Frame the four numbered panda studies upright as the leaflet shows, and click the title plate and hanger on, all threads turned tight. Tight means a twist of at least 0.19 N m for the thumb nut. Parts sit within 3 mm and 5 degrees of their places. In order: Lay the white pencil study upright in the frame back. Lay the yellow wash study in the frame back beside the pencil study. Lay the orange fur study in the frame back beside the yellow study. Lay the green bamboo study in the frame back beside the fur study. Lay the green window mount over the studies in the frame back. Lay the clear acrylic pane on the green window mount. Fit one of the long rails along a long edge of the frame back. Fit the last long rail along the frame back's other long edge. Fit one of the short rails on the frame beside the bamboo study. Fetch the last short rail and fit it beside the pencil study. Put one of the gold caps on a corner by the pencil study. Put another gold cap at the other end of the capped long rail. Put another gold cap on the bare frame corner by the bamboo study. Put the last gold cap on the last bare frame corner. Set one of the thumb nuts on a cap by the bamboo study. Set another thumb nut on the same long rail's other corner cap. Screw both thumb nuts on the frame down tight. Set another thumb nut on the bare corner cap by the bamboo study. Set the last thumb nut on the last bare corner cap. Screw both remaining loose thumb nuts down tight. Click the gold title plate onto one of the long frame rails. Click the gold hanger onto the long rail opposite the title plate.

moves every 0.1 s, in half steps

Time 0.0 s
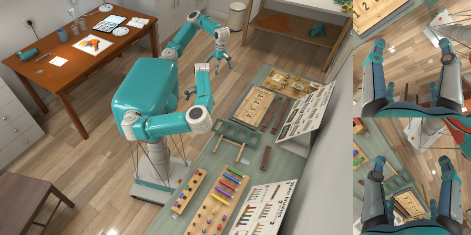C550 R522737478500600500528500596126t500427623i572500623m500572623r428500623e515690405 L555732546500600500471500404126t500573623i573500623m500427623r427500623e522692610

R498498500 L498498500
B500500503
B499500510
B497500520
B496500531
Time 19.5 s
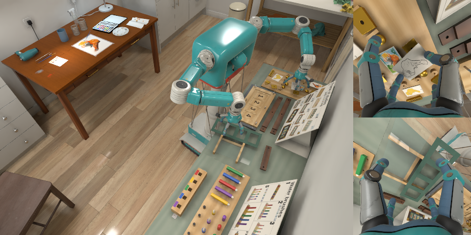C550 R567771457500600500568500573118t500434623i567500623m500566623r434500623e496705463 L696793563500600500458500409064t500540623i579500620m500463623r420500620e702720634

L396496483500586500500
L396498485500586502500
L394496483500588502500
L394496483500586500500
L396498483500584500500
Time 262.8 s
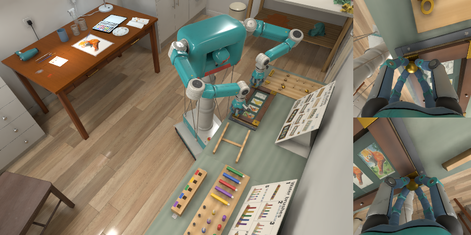C550 R587798507500600500407500537018t500485623i516500623m500516623r484500623e516730494 L631798573501600500598499482019t500517623i518500624m500484623r485500623e690732614

R500496502500614500500 L498498502500612500500
R500496502500618500500 L500498502500616502500t500490495m500513494r511500494
R500496502498616500500 L500498502500616502500t500489495i484500493m500514494r512500494e500478492
R500496502498618500500 L500498502500618500500m500515493
R500498502500616500500e500510502 L500498500498618500500r513500494
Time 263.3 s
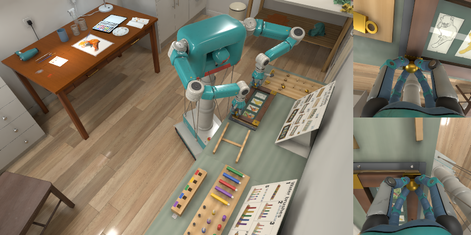C550 R586798507500600500491500600018t500484623i516500623m500516623r484500623e516734494 L631798573500600500528500404019t500516623i518500624m500484623r485500623e690727612

R500498502500616500500 L500498500498616502500t500489495i483500492m500516492r514500493
R500496502500616500500 L502498500498616500500t500488494i482500491m500518491r515500492e500476492
R500496502500616498500 L502498500500616500500
R500498502500618498500 L500498498500616500500
R500498502500616500500 L500498498498616502500
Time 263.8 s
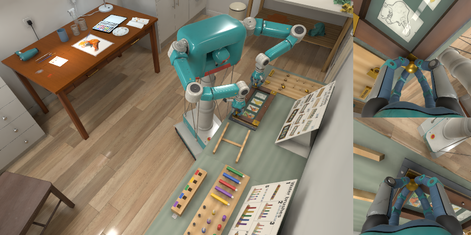C550 R586798507501600500585499553018t500484623i516500623m500516623r484500623e515738495 L631798573501600500427501431019t500516623i517500623m500484623r485500623e689722609

R500498502500616500500e500514504 L500498498498618502500e498480490
R500498502500618500500 L498498498500618500500
R500498502500616500500 L498498498500616500500
R500498502500618500500t500510495i485500493m500486493r514500493 L498498498498618502500
R500496502500618500500t500511494i483500491m500484492r515500492 L498498498498618502500r516500491e496478488
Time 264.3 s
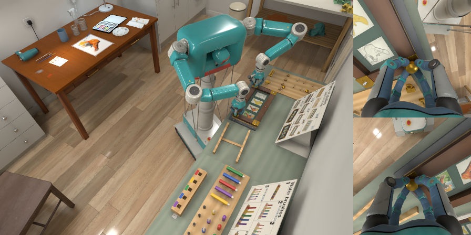C550 R586798508500600500585500447018t500484623i516500623m500516623r484500623e514743496 L631798573501600500406501535019t500516623i517500623m500484623r485500623e689717607

R500498502500616500500e500518506 L498498498500616502500
R500498502500616500500 L498498498500616502500
R500498502500616500500r516500492 L496498498498616502500
R500498502498618500500t500509495i485500493m500486493r514500493 L496498498498618500500
R498498502498618500500t500510495i484500492m500484492r516500492 L496498498500618500500e492480482
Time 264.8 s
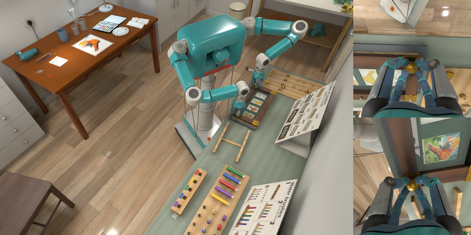C550 R587798508500600500491500400018t500485623i516500623m500516623r484500623e514750499 L632798573501600500489500599019t500516623i517500623m500484623r485500623e688712605

R498498502500616500500 L496498500500618502500i484500492r517500491
R498498502500618500500 L496498500500618502500
R498498502500618500500e502524514 L496498500500618502500e490480484
R498498502498610500500 L496498500500610500500
R498498502498568500500 L496498502498568500500
